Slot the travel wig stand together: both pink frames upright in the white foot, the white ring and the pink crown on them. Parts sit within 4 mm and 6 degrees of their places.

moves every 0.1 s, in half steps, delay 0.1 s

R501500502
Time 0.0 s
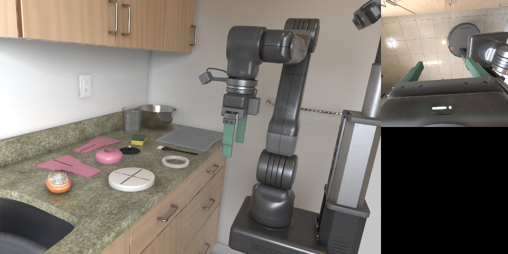C515 R529553405500600500539500592110e585481478

R493496522501500502500
R479492552503500508500
R468486582505500513500
R461484599507500514500
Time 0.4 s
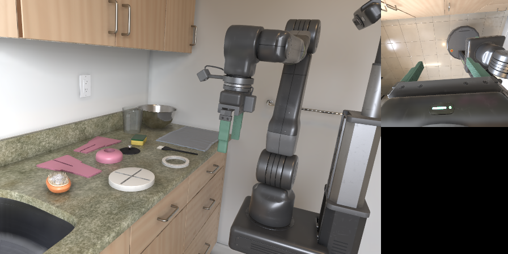C515 R526552412496600501539500592110e587481480

R459482604507500514500
R458482607508500516500
R458482607508500516500
R458482607508500516500
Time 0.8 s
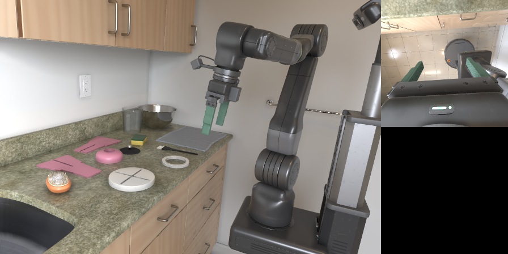C515 R517548437484599507539500592110e599484489

R456482607508500516500
R456482607508502516500
R456482607509502518500
R458482607509500518500
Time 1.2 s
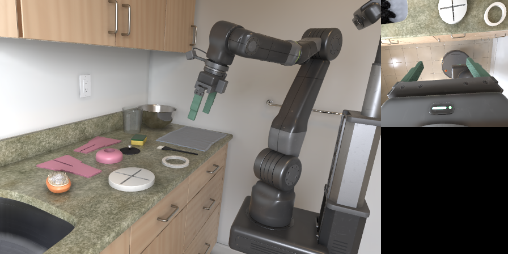C515 R508544459473596511540500592110e609486487

R458482607508500516500
R456482607508500516500
R455482606508500516500
R455480606508500516500
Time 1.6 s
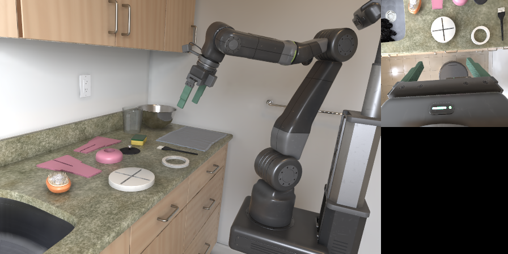C515 R500541479463592515539501592110e613486479

R456480607508502516500
R456480607509502518500
R459482598508500516500
R465484585507500512500
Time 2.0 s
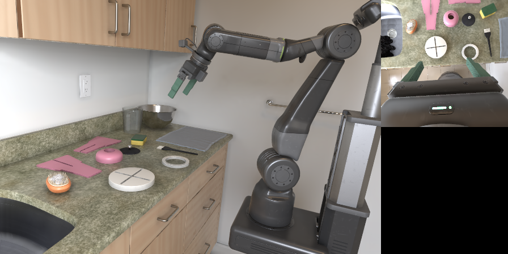C515 R491537503452585520539501592110e607484467

R474490558505500509500
R489496527
hold
R500498500
